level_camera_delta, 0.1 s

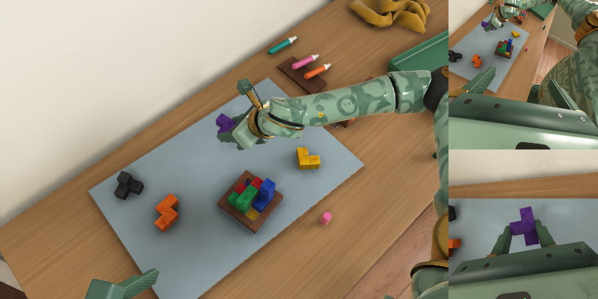R 1 774 525, -52 76 39, 60 -1 80, 48. L -56 501 81, 51 67 54, 79 -11 -60, 110. Base. Camera 848, -1 86 52, 100 2 0

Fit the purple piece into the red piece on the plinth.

R501493496493500490498 L500500500 B500500500
